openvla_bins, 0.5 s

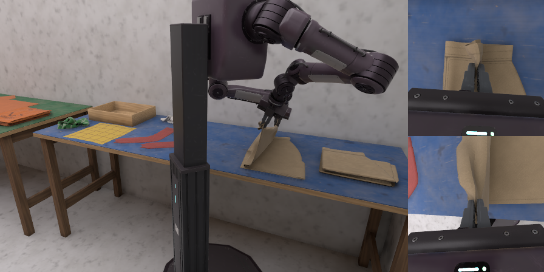R 260 -52 1194, -21 68 70, 85 48 -22, 4. L 409 -67 1559, 1 70 72, 90 31 -31, 5. Base. Camera 576, 0 -94 -35

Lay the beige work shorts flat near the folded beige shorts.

159 154 124 125 127 151 12 135 139 129 137 121 139 0 128 128 128
